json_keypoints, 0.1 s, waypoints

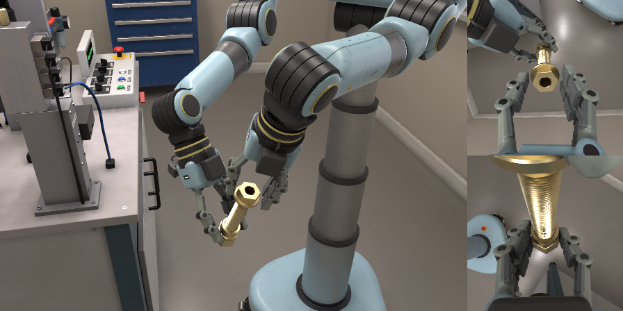R 570 -19 965, 10 51 -85, 98 -19 -1, 36. L 581 30 1080, -11 -37 -92, -50 83 -27, 45. Camera 1023 301 1471, -70 -48 -53, -56 83 0
{"right": {"points": [558.9, -81.1, 1067.3, 542.9, -13.9, 965.3, 597.6, -24.7, 964.9]}, "left": {"points": [594.1, 73.7, 1191.4, 564.6, 56.8, 1071.7, 597.1, 2.9, 1089.2]}}

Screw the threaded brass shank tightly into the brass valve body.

{"right": {"points": [557.4, -82.2, 1068.5, 560.2, -18.1, 966.6, 579.9, -22.2, 966.6]}, "left": {"points": [592.8, 73.8, 1190.7, 552.8, 47.1, 1076.0, 607.0, 11.5, 1084.0]}}
